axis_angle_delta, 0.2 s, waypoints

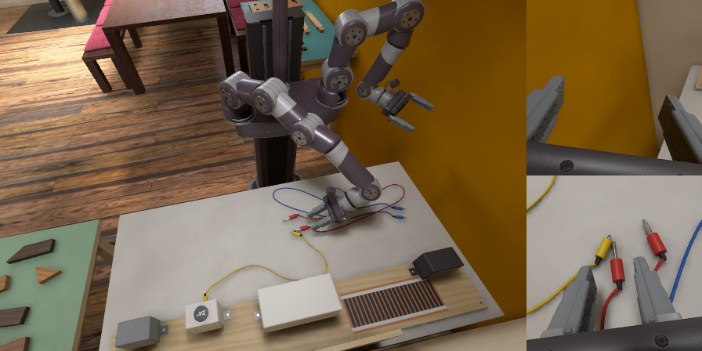R 485 -11 58, -1 -77 -64, -100 0 1, 39. L 278 436 258, 85 52 -7, 45 -80 -40, 94. Base. Camera 878 -238 897, -60 9 -79, 21 98 -5

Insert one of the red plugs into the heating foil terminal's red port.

right position: 0.0 -2.0 -3.6; rotation: 0.35 -0.27 0.90 0.6; gripper: 3.6
left position: 0.0 0.0 0.0; rotation: 0.80 -0.60 -0.01 0.1
base: 0.0 0.1 0.0
